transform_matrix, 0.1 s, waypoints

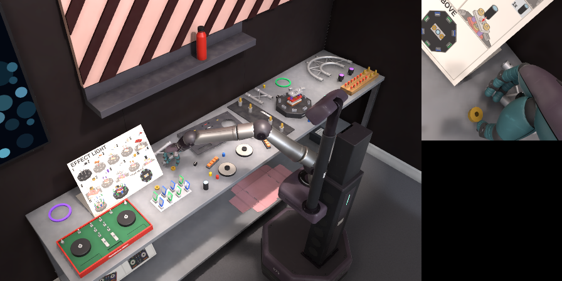R 612 494 61, 1 0 -100, 93 36 1, 37, tips 15 21 124, 24 73 125, 6 72 125, -10 41 66, -21 39 60. Base. Camera -693 1327 1588, 57 -48 -67, -65 -76 -1
matrix: -0.363 0.932 0.006 0.612 0.932 0.363 0.004 0.494 0.002 0.007 -1.000 0.061; gripper: 0.037; thumb: 0.015 0.021 0.124; index: 0.024 0.073 0.125; middle: 0.006 0.072 0.125; ring: -0.010 0.041 0.066; little: -0.021 0.039 0.060
base: 0.000 0.000 0.000

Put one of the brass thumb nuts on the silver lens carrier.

matrix: -0.363 0.932 0.006 0.614 0.932 0.363 0.004 0.493 0.002 0.007 -1.000 0.062; thumb: 0.015 0.020 0.125; middle: 0.006 0.073 0.125
